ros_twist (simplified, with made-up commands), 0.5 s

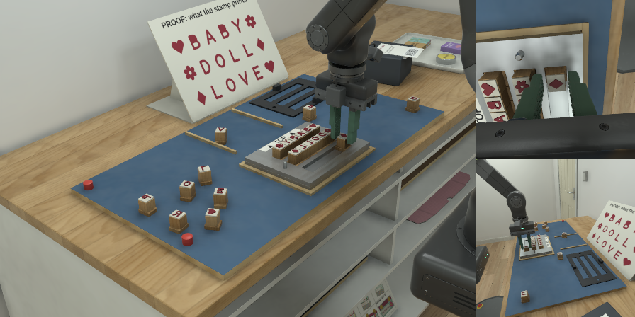R 418 -84 57, 0 0 -100, -100 5 0, 28. Camera -111 864 604, 57 -67 -48, -77 -63 -4

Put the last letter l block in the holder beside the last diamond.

twist: {linear: {x: 0.043, y: 0.069, z: 0.085}, angular: {x: 0.00, y: 0.00, z: 0.74}}
gripper: {position: 0.027}
